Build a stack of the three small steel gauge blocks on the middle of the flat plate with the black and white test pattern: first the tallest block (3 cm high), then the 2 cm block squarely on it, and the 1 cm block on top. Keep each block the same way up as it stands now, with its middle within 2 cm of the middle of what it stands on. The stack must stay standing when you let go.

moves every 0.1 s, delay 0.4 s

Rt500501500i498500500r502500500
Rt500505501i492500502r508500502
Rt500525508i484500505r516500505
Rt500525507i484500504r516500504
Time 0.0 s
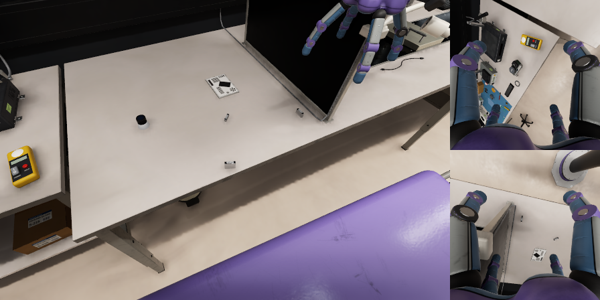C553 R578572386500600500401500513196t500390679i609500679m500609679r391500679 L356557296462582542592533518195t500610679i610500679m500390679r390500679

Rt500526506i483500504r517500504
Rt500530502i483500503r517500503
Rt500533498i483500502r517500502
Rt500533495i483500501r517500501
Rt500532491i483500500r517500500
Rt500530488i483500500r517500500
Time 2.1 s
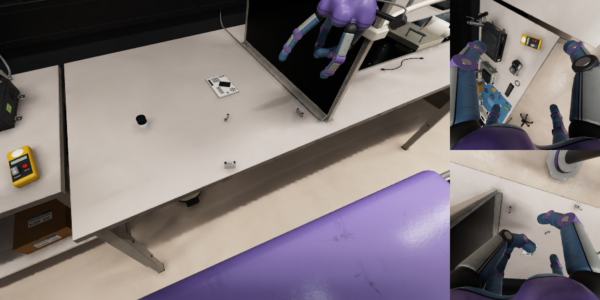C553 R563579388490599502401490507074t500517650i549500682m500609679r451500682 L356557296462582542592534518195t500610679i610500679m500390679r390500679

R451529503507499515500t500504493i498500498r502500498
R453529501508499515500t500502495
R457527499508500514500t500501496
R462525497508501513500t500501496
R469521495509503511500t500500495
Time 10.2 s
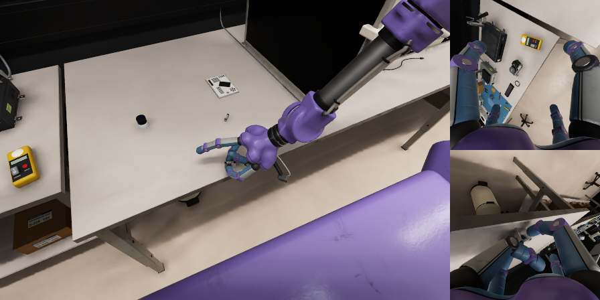C553 R499642344433574502426433503055t500535622i517500668m500609679r483500668 L356557296462582542592533518195t500610679i610500679m500390679r390500679

Rt500499498
hold
hold
R500491500501501497500
R500481500501502495500
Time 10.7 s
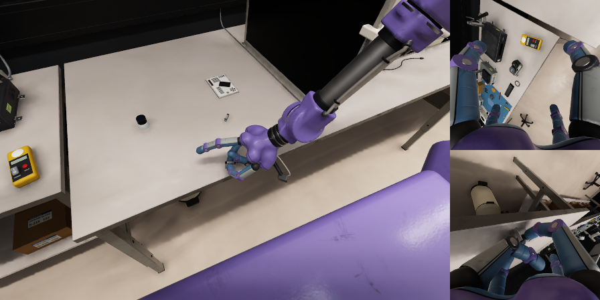C553 R499642344433574502426433503055t500535624i512500665m500609679r488500665 L356557296462582542592533518195t500610679i610500679m500390679r390500679

R502470502502504493500
R505462506503506491500
R509456509504507490500
R514455512505508489500
R520459516505508489500
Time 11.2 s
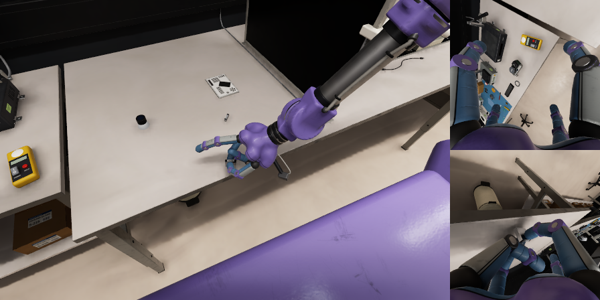C553 R499639344436577504424436503056t500534621i512500665m500609679r488500665 L356557296462582542592533518195t500610679i610500679m500390679r390500679

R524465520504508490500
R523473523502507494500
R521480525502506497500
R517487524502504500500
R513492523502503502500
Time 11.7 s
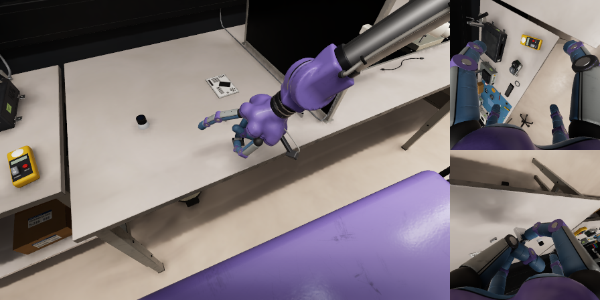C553 R504619349450585516415448509056t500534621i512500665m500609679r488500665 L356557296462582542593533518195t500610679i610500679m500390679r390500679

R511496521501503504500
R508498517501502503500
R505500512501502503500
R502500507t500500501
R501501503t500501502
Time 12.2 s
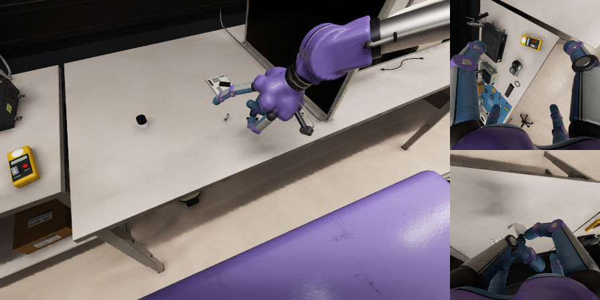C553 R514607361457587524413453515056t500534621i512500665m500609679r489500665 L356557296462582542593533518195t500610679i610500679m500390679r390500679

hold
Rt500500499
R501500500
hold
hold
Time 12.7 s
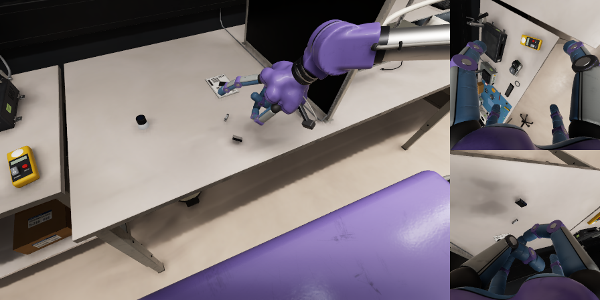C553 R517606368453584526416448517056t500534622i508500662m500609679r492500662 L356556296462582542593533518195t500610679i610500679m500390679r390500679

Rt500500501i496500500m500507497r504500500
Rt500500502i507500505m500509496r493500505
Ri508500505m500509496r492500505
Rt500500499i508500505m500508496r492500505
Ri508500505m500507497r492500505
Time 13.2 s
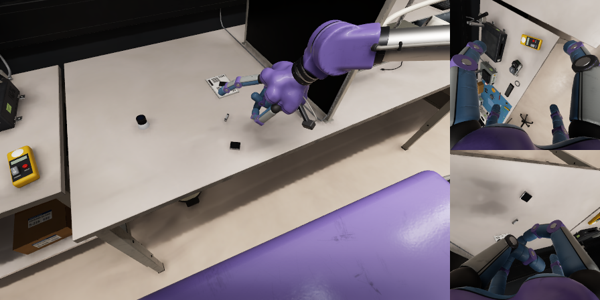C553 R517607368454584527416448517056t500534621i508500662m500609679r492500662 L356557296462582542592533518195t500610679i610500679m500390679r390500679

Ri508500505m500506497r492500505
Ri508500505m500505497r492500505
Rt500500501i508500504r492500504
Rt500500502i509500504m500503497r491500504
Rt500500501i509500504m500504497r491500504
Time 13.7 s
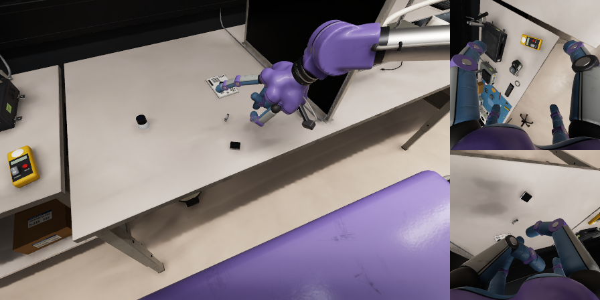C553 R517607368454585527416448517068t500534622i517500669m500622673r483500669 L356557296462582542592533518195t500610679i610500679m500390679r390500679

Rt500500499i509500504m500505497r491500504
Ri509500503m500506495r491500503
Ri508500502m500505496r492500502
R500501500i508500502m500505496r493500502
R501503499499499501500t500500501i507500501m500507495r493500501
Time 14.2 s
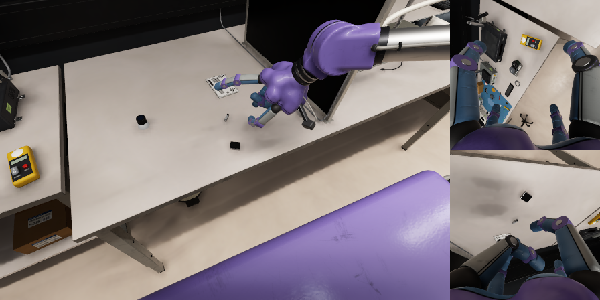C553 R517607368454585527416449517074t500534623i530500676m500628669r470500676 L356557296462582542592533518195t500610679i610500679m500390679r390500679

R500504498499499502500t500500502i507500501m500505496r493500501
R498505498499499503500t500500501i507500501r493500501
R497504499500499502500t500500499i507500501r493500501
R498502499i507500501r493500501
Ri506500500r494500500
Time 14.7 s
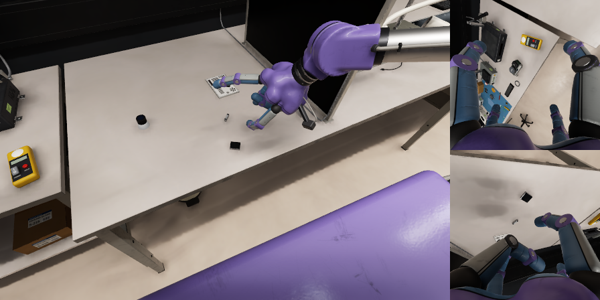C553 R518607367453585526416448517082t500534622i542500680m500636664r459500680 L356557296462582542593533518195t500610679i610500679m500390679r390500679

Ri506500500r494500500
Rt500500501i506500500r494500500
Rt500500499i507500500r493500500
Rt500500499i507500500r493500500
R501502501i507500500r493500500
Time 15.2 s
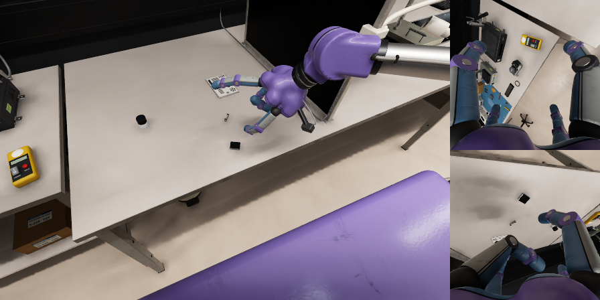C553 R516609367450583525417446516084t500534622i552500681m500638662r448500681 L356557296462582542592533518195t500610679i610500679m500390679r390500679

R502507504499499501500t500499499i507500500r493500500
R502511506499499502500i506500499r493500499
R501514506499499502500t500499498i506500499r494500499
R499515505499499502500t500500499i506500499r494500499
R497517504498498502500t500501500i507500499r493500499
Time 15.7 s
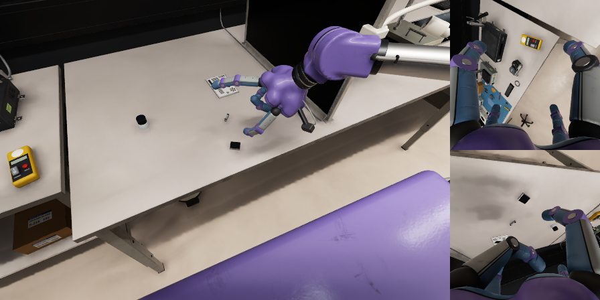C553 R517609367450583525417446516084t500534621i562500681m500638662r439500681 L356557296462582542592533518195t500610679i610500679m500390679r390500679

R495518503497498502500i507500499r493500499
R490520502497497502500t500499498i507500499r493500499
R488522501497497502500t500499499i506500499r494500499
R485522499497496503500t500499499
R483521497498496503500
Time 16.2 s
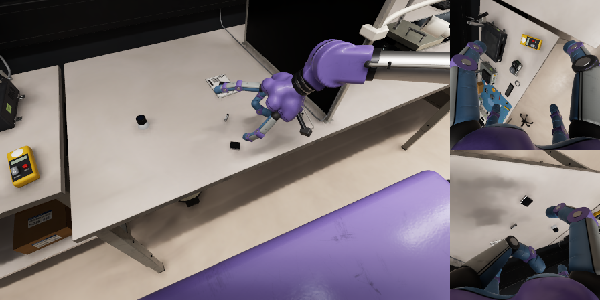C553 R517615369447582523419443516085t500533620i570500680m500638662r430500680 L356556296462582542592533518195t500610679i610500679m500390679r390500679

R481522495498495503500t500500501
R478525494498495502500t500501502
R479525495497495502500t500501500
R481521499495494502500t500500498
R482517502t500499499
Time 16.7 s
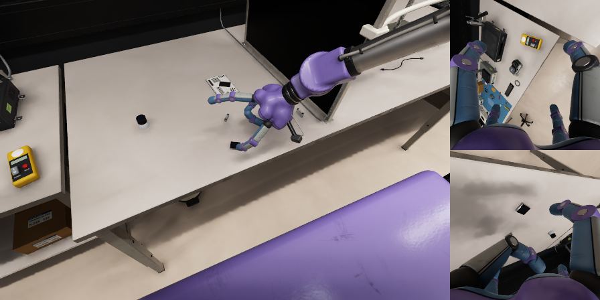C553 R511625368442580514421440514086t500533618i579500679m500638662r421500679 L356557295462582542592534518195t500610679i610500679m500390679r390500679

Rt500499499
hold
Rt500501501
Rt500501502
hold
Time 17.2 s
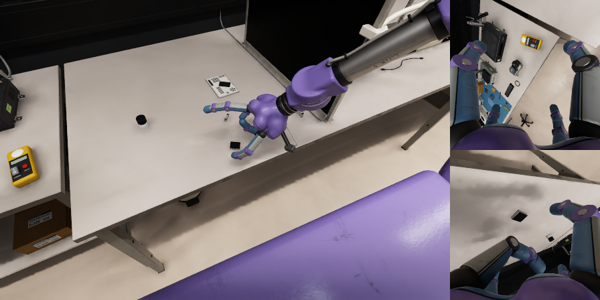C553 R508631366441579516422439512085t500533618i579500679m500638662r421500679 L356557296462582542592533518195t500610679i610500679m500390679r390500679

Rt500499498
R500500500500500500500t500499499
Rt500499498
Rt500501500
Rt500501501
Rt500501502
R499497498499499501500
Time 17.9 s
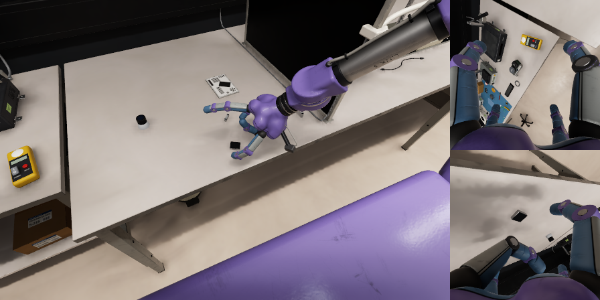C553 R508631366441579516422439512085t500533618i579500679m500638662r421500679 L356557296462582542592533518195t500610679i610500679m500390679r390500679

R498492493498497502500t500499499
R497485486496494504500t500499499
R497480481495492505500
R500479480495492504500
R504482483495493502500t500500501
R507487488496495500500t500501502
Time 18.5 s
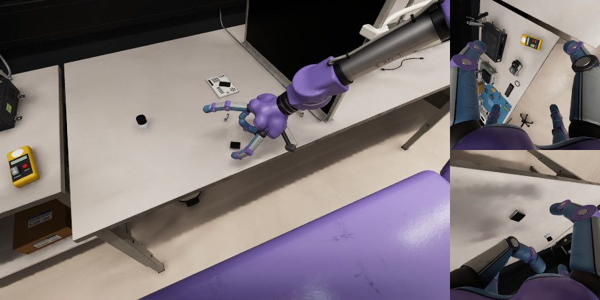C553 R507629364440578513422438511085t500534619i579500679m500638662r421500679 L356557296462582542593533518195t500610679i610500679m500390679r390500679

R509491493497498498500t500501500
R511494498499500496500t500500498
R512497502500502495500t500499499
R509498504501502495500t500499499
R505499503
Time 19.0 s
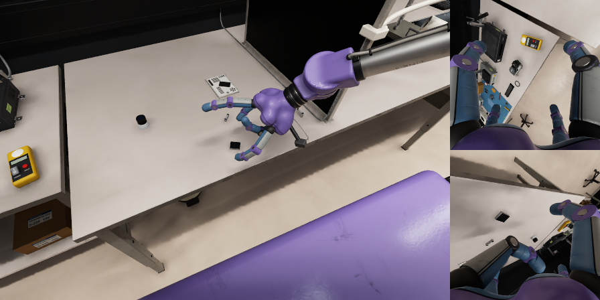C553 R508620355435576500424435507085t500533620i579500679m500638662r421500679 L356557296462582542593533518195t500610679i610500679m500390679r390500679

Rt500500501
Rt500501502
hold
Rt500500498
Rt500499499
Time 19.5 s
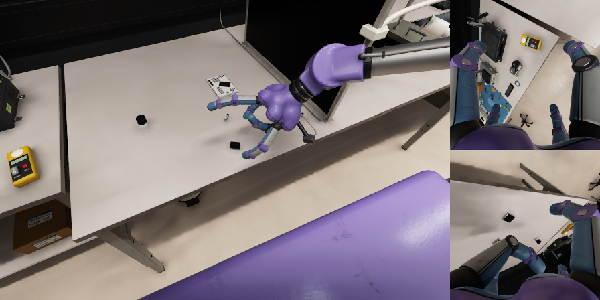C553 R513618356440580501420441508086t500533618i579500679m500638662r421500679 L356557296462582542593533518195t500610679i610500679m500390679r390500679

Rt500499498
Rt500500501
R501500500
R501501501500500501500t500501502
R501501501
R502501501t500499498
